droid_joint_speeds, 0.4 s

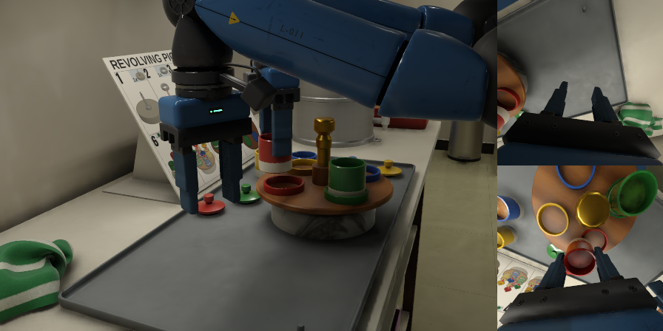R joints -28 28 79 0 -107 -12, 538 27 134, 0 -1 -100, -64 77 -1, 53. L joints 3 18 92 0 -110 -34, 536 240 122, 0 0 -100, 52 85 0, 47. Torso joints 740. Base. Camera 272 687 324, 41 -86 -30, -91 -42 -3

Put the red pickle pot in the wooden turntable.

[-0.13, -0.06, 0.08, 0.00, -0.03, 0.18, 0.55, 0.00, 0.00, 0.00, 0.00, 0.00, 0.00, 0.50, 0.000, 0.000, 0.000, 0.000]
